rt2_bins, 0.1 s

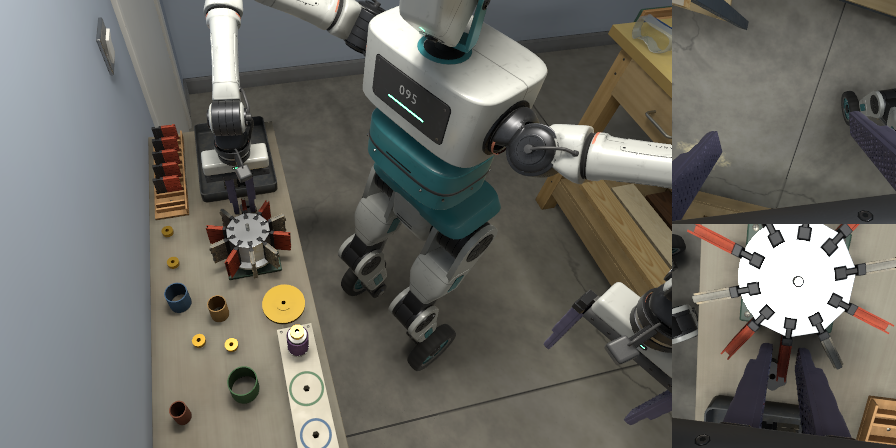R 455 -155 949, 0 0 -100, 91 -42 0, 24. L 275 549 1127, 0 0 -100, 0 -100 0, 128. Base. Camera 739 494 1812, -39 -45 -80, -79 62 4

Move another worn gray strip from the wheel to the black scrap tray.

0 129 128 137 128 128 131 208 128 128 128 128 128 128 0 128 128 128
